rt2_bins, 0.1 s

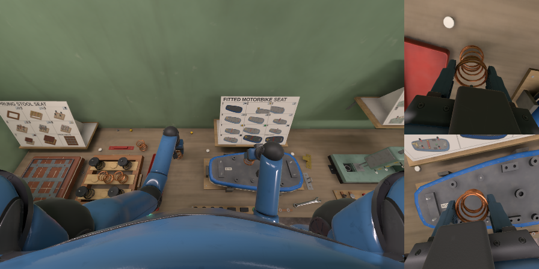R 412 -255 242, 34 0 -94, 0 -100 0, 55. L 507 157 91, 2 0 -100, 0 -100 0, 55. Base. Head 0 58. Camera 100 0 947, 53 0 -85, 0 -100 0

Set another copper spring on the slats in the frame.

0 128 128 128 128 128 128 132 124 129 145 128 122 128 132 128 128 128 128 128
